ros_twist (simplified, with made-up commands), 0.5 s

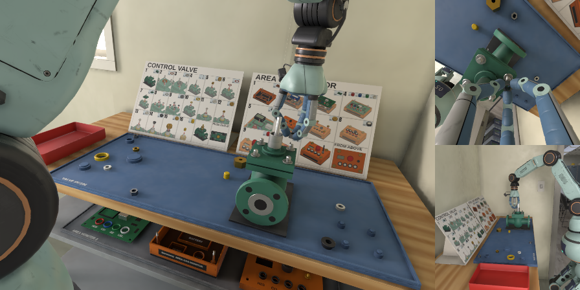R 444 -231 1050, -1 1 -100, 14 -99 -1, 12, tips 0 -14 146, 12 7 146, -12 7 146. Base. Camera -106 -242 1238, 86 30 -41, 36 -93 6

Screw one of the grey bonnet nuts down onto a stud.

twist: {linear: {x: 0.001, y: 0.000, z: -0.015}, angular: {x: 0.00, y: 0.00, z: 0.00}}
gripper: {position: 0.000}
thumb: {thumb_x: 0.000, thumb_y: 0.000, thumb_z: 0.000}
index: {index_x: -0.002, index_y: 0.002, index_z: 0.000}
middle: {middle_x: -0.001, middle_y: -0.002, middle_z: 0.000}
cmd_vel: {linear: {x: 0.000, y: 0.000}, angular: {z: 0.000}}
